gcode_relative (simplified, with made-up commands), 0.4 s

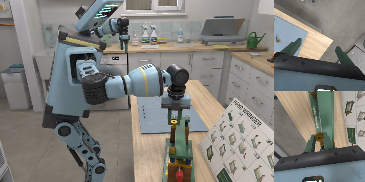R 339 -635 220, 1 2 -100, 91 -42 0, 26. L 388 304 335, 0 0 -100, 0 100 0, 110. Base. Camera -57 -1338 689, 29 88 -38, 95 -32 -1

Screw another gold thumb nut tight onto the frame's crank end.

T1 G91 G1 X-2.8 Y-77.7 Z0.5 A-0.8 B-0.4 C33.5 S0.2
